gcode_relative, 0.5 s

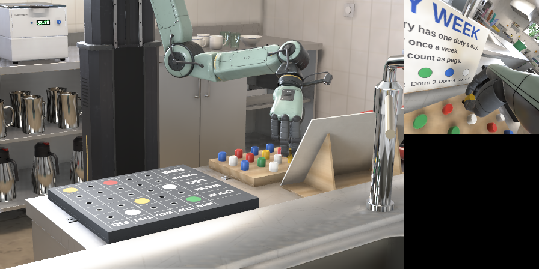R 582 130 49, 0 0 -100, 64 -77 0, 12, tips 20 40 148, 31 70 149, 8 72 150, -13 49 73. Camera 1855 -1032 511, -80 55 -24, 57 82 1

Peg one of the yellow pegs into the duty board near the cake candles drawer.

G91 G1 X16.9 Y-84.9 Z32.1 A0.0 B0.0 C0.0 S0.0
M100 (thumb) -0.5 7.5 -2.5
M100 (index) -0.7 -2.9 -0.5
M100 (middle) 0.3 -2.4 -1.4
M100 (ring) 0.0 1.3 -3.3
